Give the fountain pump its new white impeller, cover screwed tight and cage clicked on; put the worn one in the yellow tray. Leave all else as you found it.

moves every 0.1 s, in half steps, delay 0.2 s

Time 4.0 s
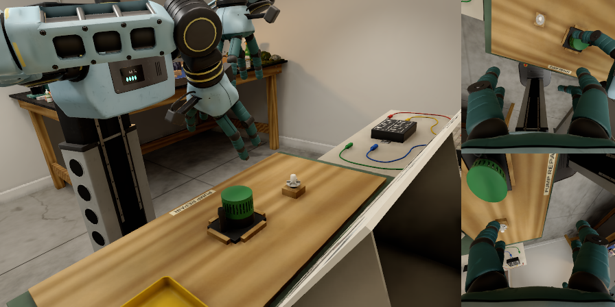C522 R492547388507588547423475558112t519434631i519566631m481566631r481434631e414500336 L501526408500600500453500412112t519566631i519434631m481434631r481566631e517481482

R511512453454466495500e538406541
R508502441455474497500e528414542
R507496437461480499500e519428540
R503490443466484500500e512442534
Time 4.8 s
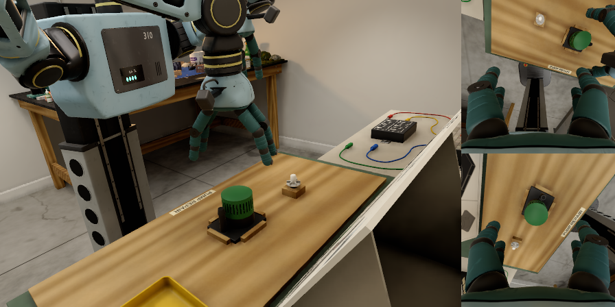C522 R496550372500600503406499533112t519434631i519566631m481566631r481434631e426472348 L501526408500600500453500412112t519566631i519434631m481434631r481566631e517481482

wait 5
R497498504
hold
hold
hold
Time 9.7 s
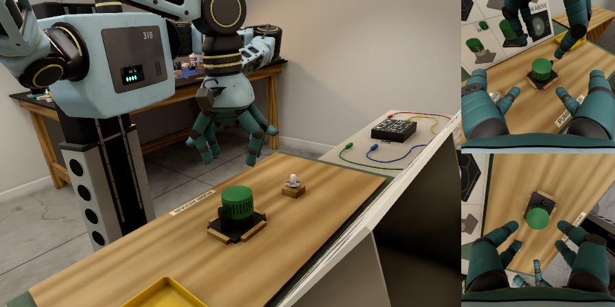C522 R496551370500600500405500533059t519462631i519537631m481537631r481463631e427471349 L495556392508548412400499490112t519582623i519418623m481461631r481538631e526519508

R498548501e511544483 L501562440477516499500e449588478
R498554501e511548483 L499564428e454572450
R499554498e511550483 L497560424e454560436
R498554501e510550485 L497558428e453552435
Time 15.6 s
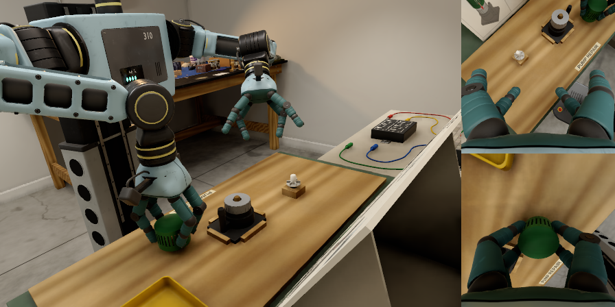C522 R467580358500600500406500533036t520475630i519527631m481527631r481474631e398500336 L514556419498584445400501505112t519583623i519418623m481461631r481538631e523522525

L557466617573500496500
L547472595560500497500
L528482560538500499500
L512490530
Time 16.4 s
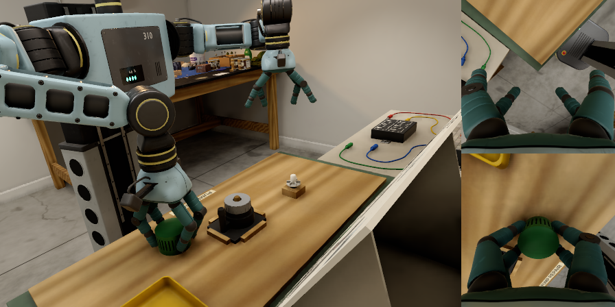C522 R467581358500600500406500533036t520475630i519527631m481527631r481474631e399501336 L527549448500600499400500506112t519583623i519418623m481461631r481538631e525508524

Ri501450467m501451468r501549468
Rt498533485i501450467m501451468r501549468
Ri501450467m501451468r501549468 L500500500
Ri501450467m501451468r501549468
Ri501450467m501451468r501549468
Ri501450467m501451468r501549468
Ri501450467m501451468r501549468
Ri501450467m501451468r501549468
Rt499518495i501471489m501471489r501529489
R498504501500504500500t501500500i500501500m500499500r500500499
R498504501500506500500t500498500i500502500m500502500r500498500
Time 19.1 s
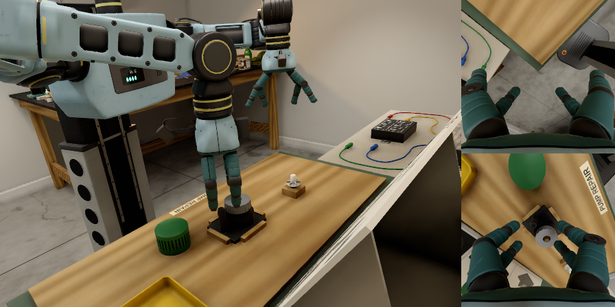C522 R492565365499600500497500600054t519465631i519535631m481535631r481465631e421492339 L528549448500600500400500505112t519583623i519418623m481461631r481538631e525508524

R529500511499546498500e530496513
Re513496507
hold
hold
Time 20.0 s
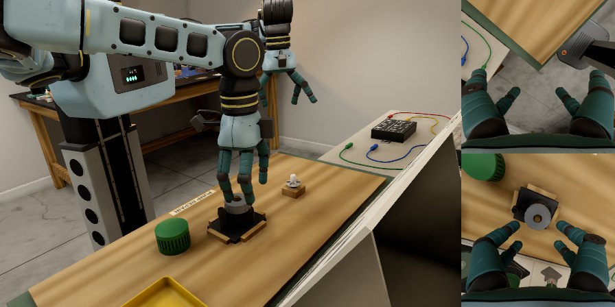C522 R501566368500600500539500592054t519465631i519535631m481535631r481465631e431490343 L528549448500600500400500505112t519583623i519418623m481461631r481538631e525508524

R497540499
R497528499
hold
hold
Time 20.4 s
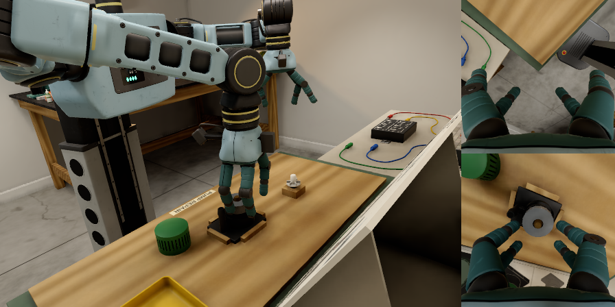C522 R500572368499600500539501592054t519465631i519535631m481535631r481465631e432493343 L528549448500600500400500505112t519583623i519418623m481461631r481538631e525508524

hold
R499498503502498499500t500506500i500494500m500494500r500506500
R499498503502496499500t500504500i500495500m500495500r500505500
R499500503500494500500t500516497i500476495m500476495r500524495
R498500501499494498500t500505500i500495500m500495500r500505500
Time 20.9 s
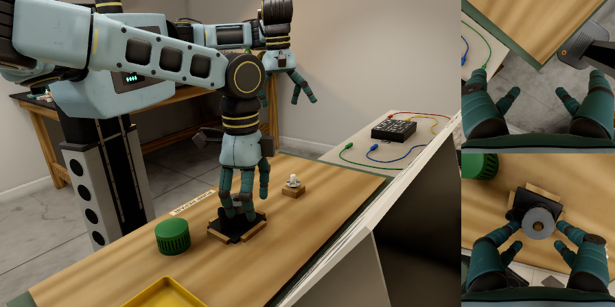C522 R500573368500600500538500592052t519466631i519534631m481534631r481466631e432494343 L528549448500600500400500505112t519583623i519418623m481461631r481538631e525508524

R498500501499494498500t500499500i500501500m500497501r500503501
R498498501500492500500t500513497i500480495m500487497r500513497
R499498503500492500500t500528490i500459482m500466483r500534483
R497500504500486500500t500537482i500447467m500455468r500545468
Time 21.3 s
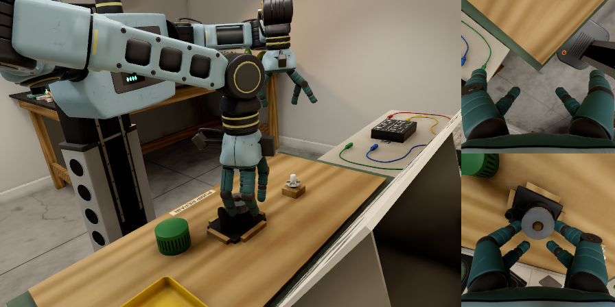C522 R501573368500600500535500594044t519470631i519530631m481523630r481477630e432494343 L528549448500600500400500505112t519583623i519418623m481461631r481538631e525508524

R499500510500454500500t500533485i500451472m500471480r500528480
R500500516500416500500t499527489i500458479m500484490r500516490
R497500520500390500500t499521493i500464485m500490495r500510495
R494500522500378500500t499519495i500468488m500494497r500506498e509502504
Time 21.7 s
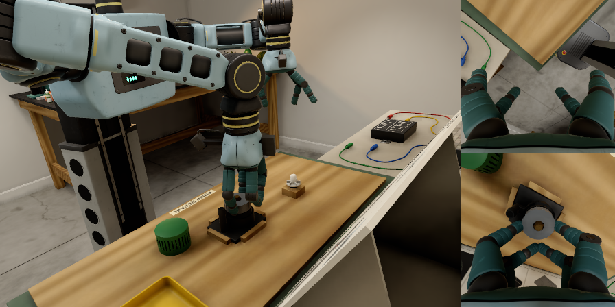C522 R501573369500600500524500597040t519473630i519529631m481505624r481495624e432494343 L528549448500600500400500505112t519583623i519418623m481461631r481538631e525508524

R491500521499378498500t500517496i500471490m500496499r500504499
R487500518499378498500t500516496i500473491m500497499r500503499
R485500515500378500500t500515496i500475492m500498499r500502499
R482500512500376500500t500514496i500476492m500499499r500501499
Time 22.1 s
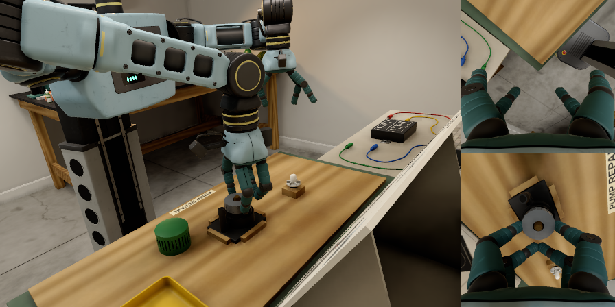C522 R500573372500600500456500590041t518472630i519529631m481506625r481494625e433495343 L528549448500600499400500505112t519583623i519418623m481461631r481538631e525508524

R480500509500376500500t500514497i500477493m500500499r500500499
R480500504500378500500t500513497m500499500r500499500e487502493
R478500501500378500500m500499500r500501500e485500493
R480500497500384500500t500514496i500475492e488498495
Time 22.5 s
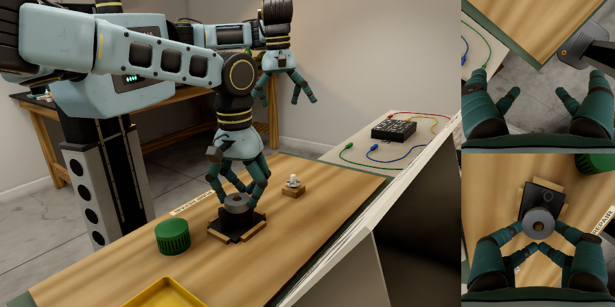C522 R498573375500600500410500544041t518472630i519529631m481507625r481493625e432496342 L528549448500600499400500505112t519583623i519418623m481461631r481538631e525508524

R486500496500420500500m500498499r500503499
R492500498502460499500
hold
hold
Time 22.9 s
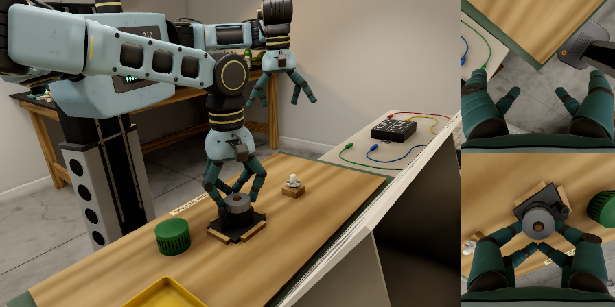C522 R494573375500600500405500469041t518472630i519529631m481507626r481493625e430495341 L528549448500600499400500505112t519583623i519418623m481461631r481538631e525508524

R500500500499500498500
hold
hold
R500500500500502500500t500511498i500481495r500502499
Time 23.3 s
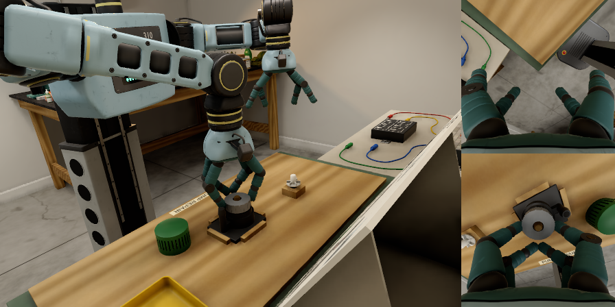C522 R494573375500600500407500464041t518472630i519529631m481507625r481493625e429495341 L528549448500600499400500505112t519583623i519418623m481461631r481538631e525508524

R500500500500504500500t500504500i500493499m500499500r500501500
R500500500500506500500t500499500i500501500m500501500r500499500
R502500499500514500500t500497500i500503500m500503500r500497500
R507500501500550500500t500495500i500505500m500505501r500495501
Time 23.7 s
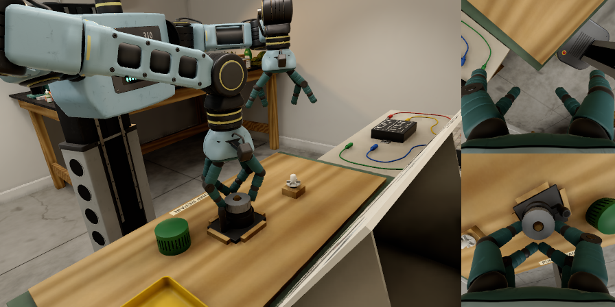C522 R494573375500600500407500464041t518472630i519529631m481507625r481493625e429495341 L528549448500600499400500505112t519583623i519418623m481461631r481538631e525508523

R513500502500588500500t500490500i500509500m500520504r500479504
R517498502500616500500t500494500i500507500m500522505r500478505
R519498501500626500500t500499500i500501500m500520504r500480504e515496507
R519498497500628500500m500512502r500488502e519494510
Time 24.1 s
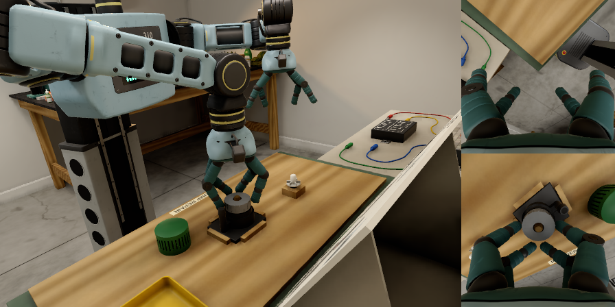C522 R495573375500600500402500482050t518468631i519533631m481511626r481490626e430496342 L528549448500600500400500505112t519583623i519418623m481461631r481538631e525508524

R518498490500630500500m500507501e513496507
R516498487500630500500e510494506
R511498483500630500500i500499500r500498500
R507498480500630500500
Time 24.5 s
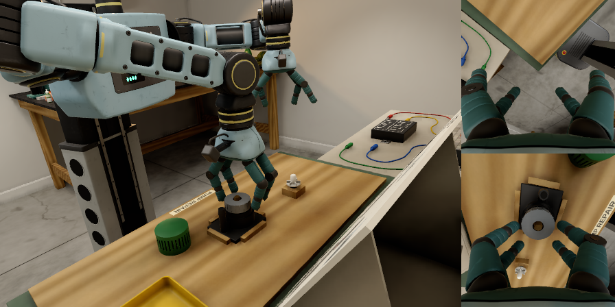C522 R499573374500600500422500563056t518464631i519536631m481533631r481467631e433495343 L528549448500600500400500505112t519583623i519418623m481461631r481538631e525508524

R505498479499628498500
R501498477499628498500
R497498479500622500500
R496500484500586500500
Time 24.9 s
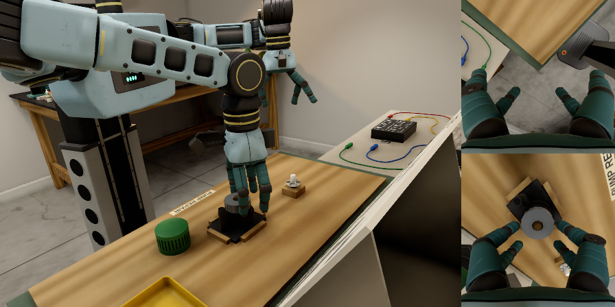C522 R501573371500600500481500598055t518465631i519536631m481534631r481466631e433494343 L528549448500600500400500505112t519583623i519418623m481461631r481538631e525508524

R496500493500544500500e501494502
hold
hold
hold
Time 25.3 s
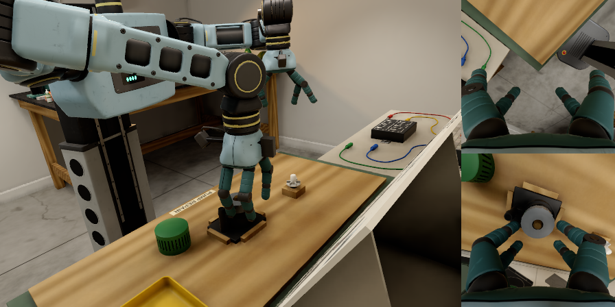C522 R501573368500600500546500589055t518465631i519536631m481534631r481465631e432494343 L528549448500600500400500505112t519583623i519418623m481461631r481538631e525508524

hold
hold
R498498501500498500500t500511500i500488500m500490500r500510500
R499498503500494500500t500509499i500486498m500486498r500514498
R499498503500494500500t500503500i500496500m500496500r500504500
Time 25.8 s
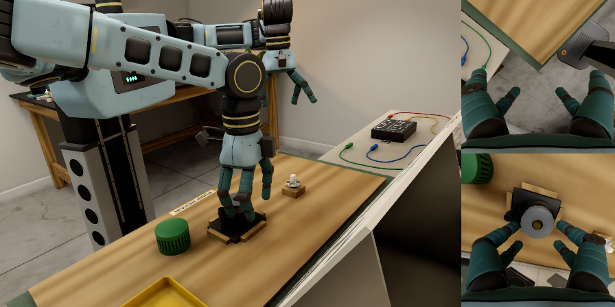C522 R501573368500600500547500588055t518465631i519536631m481534631r481465631e432493343 L528549448500600500400500505112t519583623i519418623m481461631r481538631e525508524

R500500504500486500500m500496500r500504500
R500500512500450500500t500515497i500478494m500480494r500519495
R501500518500406500500t500530489i500458480m500461480r500539481
R499500523500378500500t501537482i500448467m500454468r500545469
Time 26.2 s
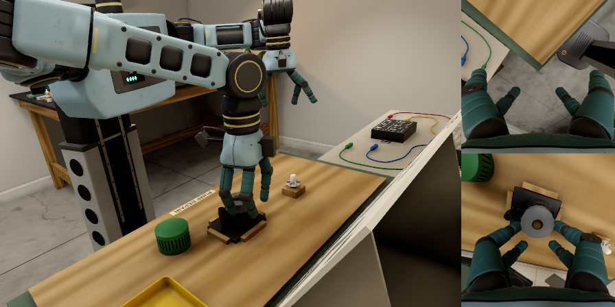C522 R501573368500600500543500590044t518469631i519530631m481526631r481474630e433493343 L528549448500600500400500505112t519583623i519418623m481461631r481538631e525508524

R495500528500366500500t501533485i500453472m500473481r500527481
R489498526500364500500t500526490i500459479m500485491r500516491e503502501
R484498525500364500500t500520494i500467486m500492497r500508496
R479498520500364500500t500514497i500476492m500500501r500500501
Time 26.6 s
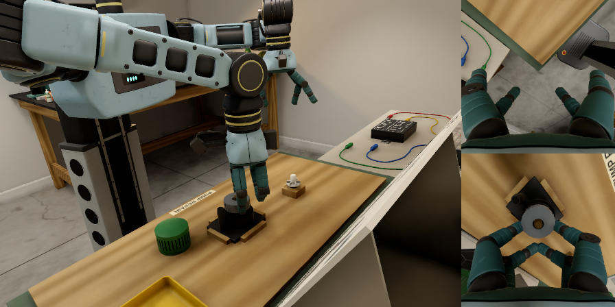C522 R502573371500600500480500598038t519473630i519527631m481504623r481495624e434495343 L528549448500600500400500505112t519583623i519418623m481461631r481538631e525508524

R476498515500364500500t500509499i500483495m500506503r500494503
R474498510500364500500t500510498i500482495m500505502r500495502e485498493
R472498504500364500500
R472500499500364500500t500512497i500481495m500501500r500500499
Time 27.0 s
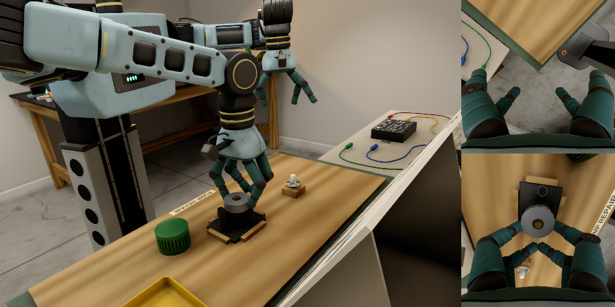C522 R499573375500600500414500551040t519472630i519528631m481507625r481492626e433495343 L528549448500600499400500505112t519583623i519418623m481461631r481538631e525508524

R475500496500372500500t500514496i500478493m500496498r500504498
R482500496500410500500t500516496i500475492m500493497r500507497
R491498496t500516496i500474491m500493497
Rm500496498
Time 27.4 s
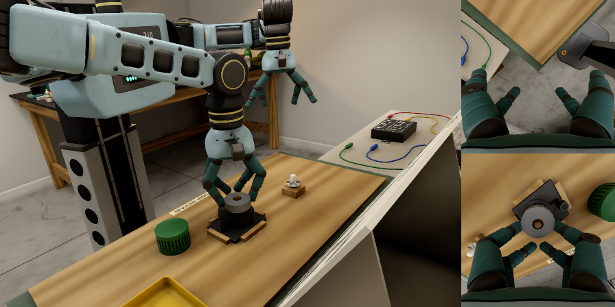C522 R495573376500600500402500480040t518472630i519528631m481510626r481490626e430496341 L528549448500600499400500505112t519583623i519418623m481461631r481538631e525508524

Rt500514497i500476493m500499500r500501500
R500500500500500500500t500513497i501478493m500501500r500499500
Rt500512497i501479494m500501501r500499501
Rt500509498i500484496
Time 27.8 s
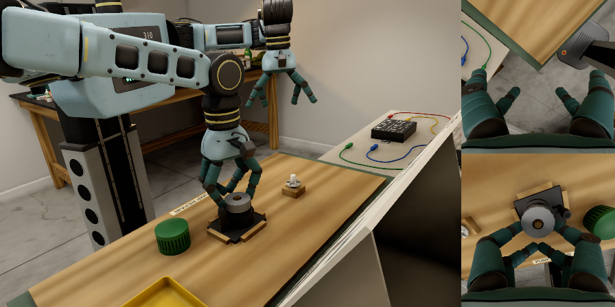C522 R493573375500600500412500453040t518472630i519528631m481507625r481492625e428496341 L528549448500600499400500505112t519583623i519418623m481461631r481538631e525508524

R500500500500502500500t500503500i500495499
R500500500500506500500t500499500i500501500
R501500502500508500500t500497500i500503500m500502500r500498500
R501500502500514500500t500495500i500504500m500505500r500495500
R508498502500550500500t500490500i500509500m500520503r500480503
R516498505500592500500t500494500i500507500m500522504r500478504e518494508
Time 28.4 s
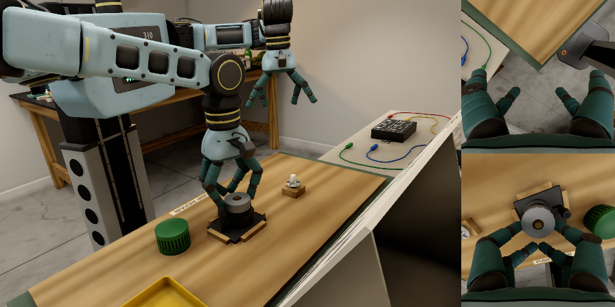C522 R493573375500600500411500454043t518471631i519530631m481508626r481492626e429496341 L528549448500600499400500505112t519583623i519418623m481461631r481538631e525508524

R523498504500622500500t500499500i500502500m500520504r500481504e522492511
R525498500500634500500r500488502e522494511
R524498494499636498500m500507501e519496510
R521498488499636498500e513496507
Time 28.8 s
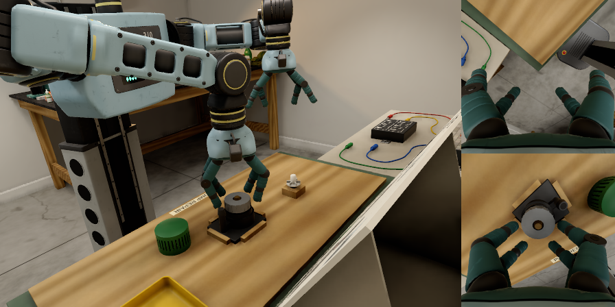C522 R495573376500600500401500489058t518463631i519537631m481525629r481474629e431495342 L528549448500600500400500505112t519583623i519418623m481461631r481538631e525508524

R518498483500636500500e513498507
R514498481500636500500r500499500e506498503
R508498477500636500500e504496503
R504498475500636500500
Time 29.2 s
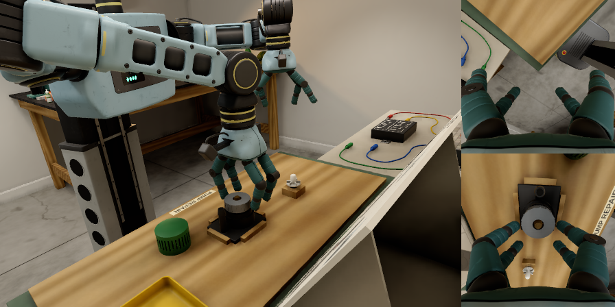C522 R500573374500600500425500566055t518465631i519536631m481534631r481466631e434495343 L528549448500600500400500505112t519583623i519418623m481461631r481538631e525508524

R500498475500636500500
R495498475500628500500
R494500485500590500500
R494500494500546500500
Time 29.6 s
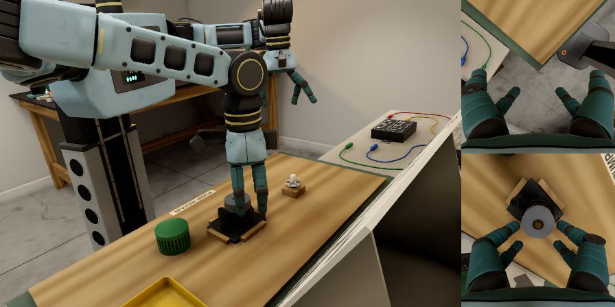C522 R502573369500600500509500600055t518465631i519536631m481534631r481466631e433494343 L528549448500600500400500505112t519583623i519418623m481461631r481538631e525508524

R497500499
hold
R498498501
hold
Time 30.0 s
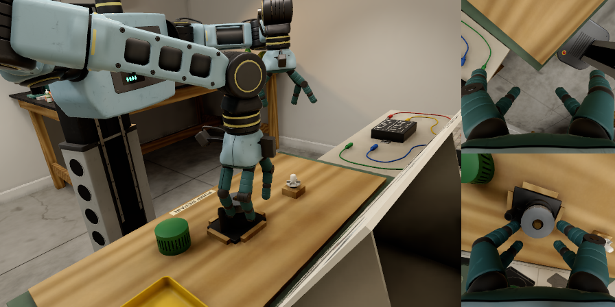C522 R501573367500600500547500589055t518465631i519536631m481534631r481466631e432494343 L528549448500600500400500505112t519583623i519418623m481461631r481538631e525508524

hold
hold
R496498502
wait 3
R498498501500498500500t500506500i500494500m500494500r500506500
R498498501500496500500t500503500i500495500m500495500r500505500
R499500503500494500500t500515497i500476494m500476494r500524494
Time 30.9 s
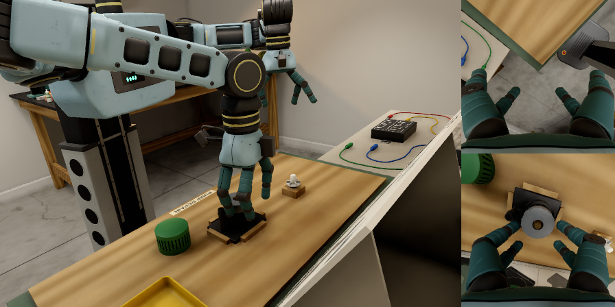C522 R501573367500600500547500588055t518465631i519536631m481534631r481466631e432494343 L528549448500600500400500505112t519583623i519418623m481461631r481538631e525508524

R500500504500486500500t500505500i500495500m500496500r500504500
R501500511499448498500t500499501i500501500m500498501r500502501
R502500520499408498500t500514497i500478494m500486496r500514496e513498507
R500500525500378500500t500528490i500458481m500465482r500535482
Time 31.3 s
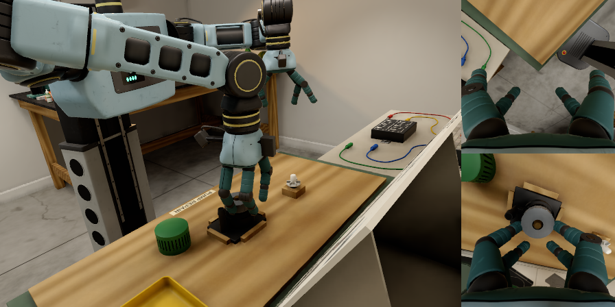C522 R501573368500600500543500590042t518471630i519529631m481520629r481480629e432494343 L528549448500600500400500505112t519583623i519418623m481461631r481538631e525508524

R497500527500368500500t500537482i500448467m500456469r500544469
R491500525500364500500t500534485i500452472m500473481r500527481
R486500524500364500500t501528489i500458478m500483490r500517490
R480502522500364500500t501523492i500463483m500488494r500512494
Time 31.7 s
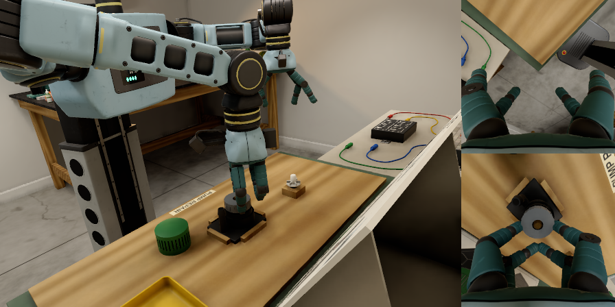C522 R501573371500600500480500598039t518472630i519527631m481505624r481495624e434494343 L528549448500600500400500505112t519583623i519418623m481461631r481538631e525508524

R477502517500364500500t500520494i500467486m500492496r500508496e490504494
R473500513500364500500t500518495i500469488m500494497r500506497e485500493
R472500506502364499500t500517496i500471490m500495498r500505498e482500492
R470500500502364499500i500472490m500496498r500504498
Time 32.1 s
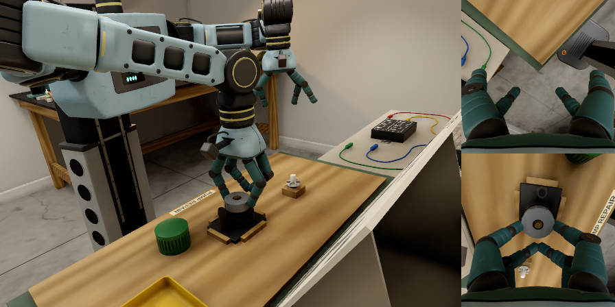C522 R499573375500600500414500551039t519472630i519528631m481506624r481494624e433495343 L528549448500600499400500505112t519583623i519418623m481461631r481538631e525508524

R473500497500372500500t500517496i500473491
R480502497500410500500t500516496m500497499r500503499
R489502497501454502500i500474491
hold
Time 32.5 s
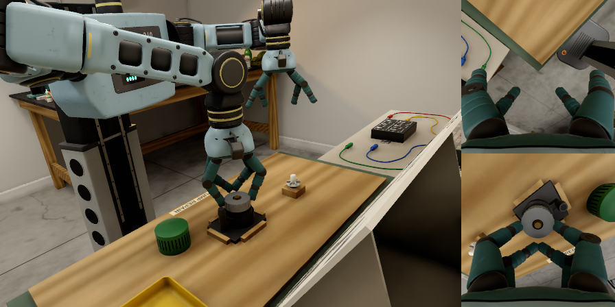C522 R494572375501600500404501471040t519472630i519528631m481506625r481494625e429495341 L528549448500600499400500505112t519583623i519418623m481461631r481538631e525508524

hold
R498502501
Rt500512498i501481495m500498499r500502499
R498502501500504500500t500504500i500493499m500499500r500501500
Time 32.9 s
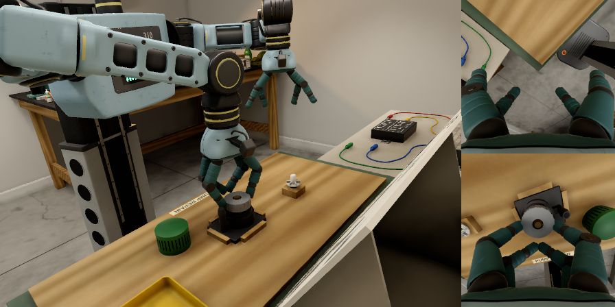C522 R493572375500600500412500452040t519472630i519528631m481507625r481494625e428496341 L528549448500600499400500505112t519583623i519418623m481461631r481538631e525508524

R498502501500506500500t500499500i500501500m500501500r500499500
R498502501500508500500t500497500i500503500m500503500r500497500
R501502502500516500500t500495500i500505500m500505501r500495501
R508500502500550500500t500491500i500509500m500520504r500480504
R515498503500588500500i500506500m500522505r500478505e518494508
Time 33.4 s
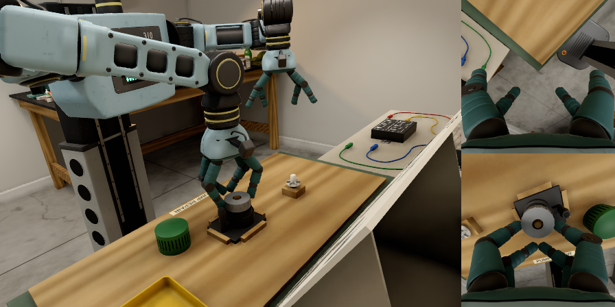C522 R493573375500600500411500455046t519469630i519530631m481508625r481492625e428496341 L528549448500600500400500505112t519583623i519418623m481461631r481538631e525508524

R520498503500614500500t500499501i500502500m500520504r500480504
R522498499500624500500m500512502r500488502
R519498494500626500500m500507501r500493501
R518498490500626500500
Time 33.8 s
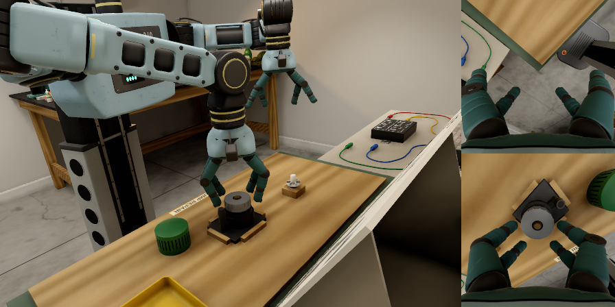C522 R496573375500600500400500506058t519463631i519536631m481530630r481470630e430495342 L528549448500600500400500505112t519583623i519418623m481461631r481538631e525508524

R515498485500628500500e513496507
R512498484500628500500e510492506
R508498482500628500500m500501500r500499500e507492505
R506498481500626500500
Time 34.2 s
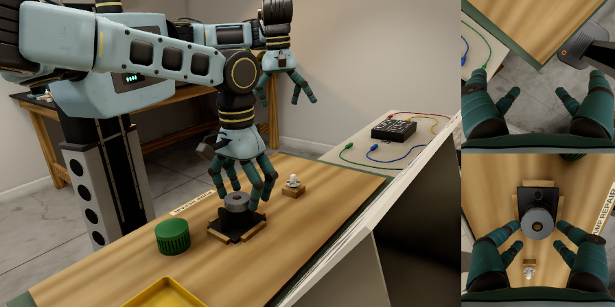C522 R499573373500600500433500574055t519464631i519536631m481534631r481466631e433495343 L528549448500600500400500505112t519583623i519418623m481461631r481538631e525508524

R500498479500626500500t499500500
R497498481500620500500
R495500487500584500500
hold
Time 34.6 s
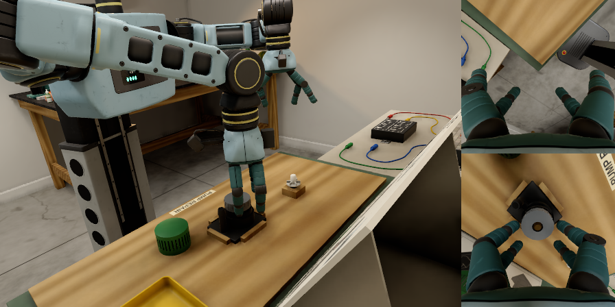C522 R500572370500600500505500600055t519465631i519536631m481535631r481465631e433494343 L528549448500600500400500505112t519583623i519418623m481461631r481538631e525508524

hold
hold
R498498501
Rt500506500i500494500m500494500r500506500
